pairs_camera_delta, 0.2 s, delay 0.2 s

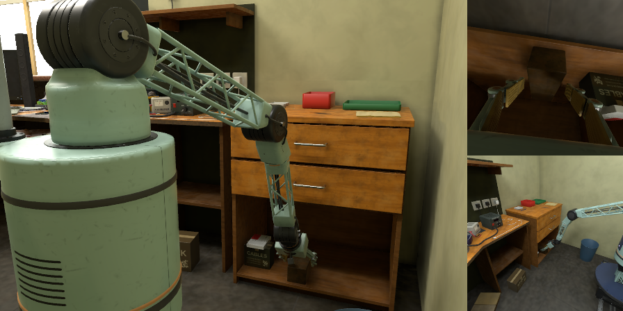R 295 473 1710, 28 54 79, -93 -7 37, 115. Base. Camera 987, -1 -98 -22

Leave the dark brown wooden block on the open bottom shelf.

position x=-32 y=-53 z=-78 rotation rx=-0.5 ry=-0.2 rz=+0.6 | base forward=+0 left=+0 turn_left=+0.0
